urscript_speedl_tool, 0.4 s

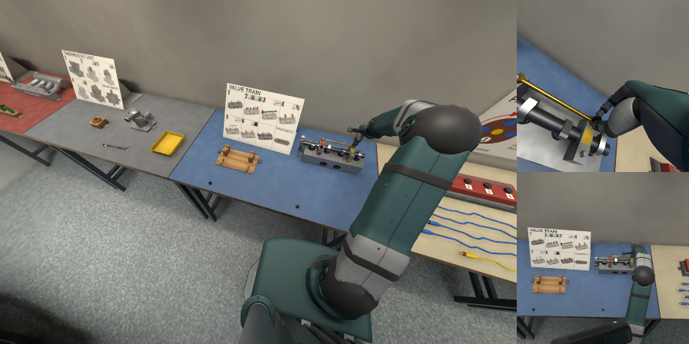R 477 634 581, 0 100 0, 46 0 89, 1, tips 13 35 124, 17 57 125, 6 44 70. Base. Camera 780, 0 84 54, 100 0 0

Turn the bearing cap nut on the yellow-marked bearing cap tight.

speedl(in_tool([0.000, 0.000, 0.000, 0.00, 0.00, 0.00]), a=5)
rq_move(234)
set_thumb([-0.006, -0.041, 0.010])
set_index([-0.007, 0.041, 0.010])
set_middle([0.000, 0.000, 0.000])
set_base([0.000, 0.000, 0.000])
